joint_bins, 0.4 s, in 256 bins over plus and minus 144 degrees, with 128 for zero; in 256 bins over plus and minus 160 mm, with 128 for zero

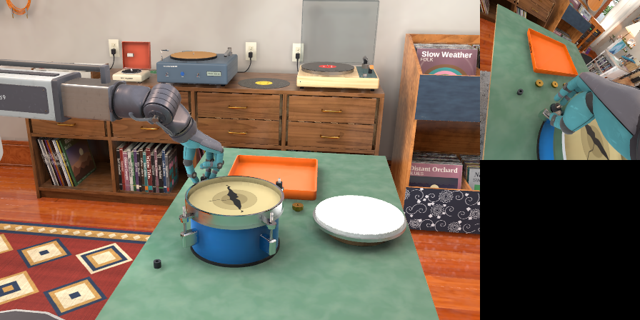R joints 29 89 98 31 -69 -60, 647 -224 124, 0 0 -100, 91 42 0, 26, tips 15 27 122, 24 68 123, 6 68 122, -8 32 78, -18 32 70. Torso joints 609. Base. Camera 443 -1351 592, 24 91 -35, 97 -25 0

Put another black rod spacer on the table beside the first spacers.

128 128 128 128 128 128 38 128 131 128 128 124 128 128 124 128 128 128 128 128 128 128 128 128 128 128
